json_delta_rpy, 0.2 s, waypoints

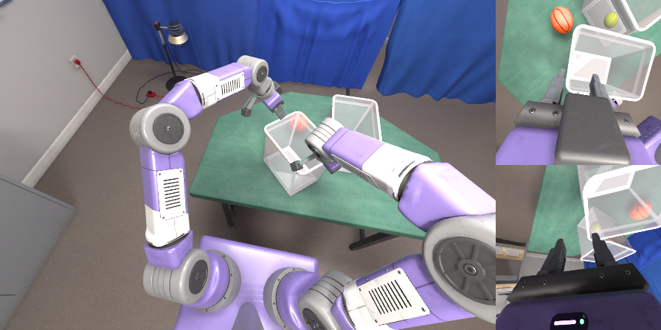R 412 -168 325, 33 -30 -89, 74 67 5, 51. L 597 15 326, 29 -38 -88, -74 -67 5, 50. Camera 34 13 894, 49 10 -87, 19 -98 0

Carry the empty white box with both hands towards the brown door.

{"right": {"position": {"x": -20.0, "y": -1.9, "z": 20.0}, "rotation": {"roll": 0.0, "pitch": -0.1, "yaw": 0.0}, "grip": 0.96}, "left": {"position": {"x": -18.9, "y": 8.5, "z": 20.0}, "grip": 0.95}}
